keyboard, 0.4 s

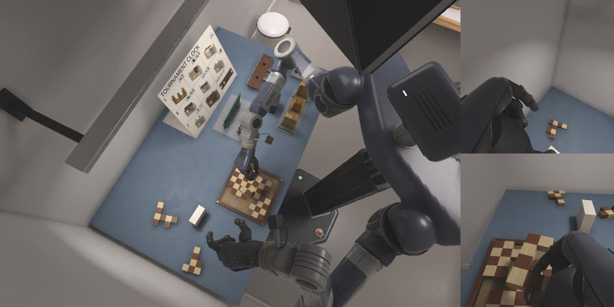R 127 1100 307, 42 83 -37, -65 -1 -76, 9, tips 14 30 124, 15 64 125, 7 45 62, -10 43 55, -22 42 51. L 3 705 57, -28 77 58, 90 0 43, 39, tips 15 -10 124, 16 -83 125, 6 -44 74, -10 -40 66, -22 -40 59. Base. Camera 1208, 2 94 34, 100 -2 0

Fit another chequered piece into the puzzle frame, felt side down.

R> d68 f37 w9 q12 x9
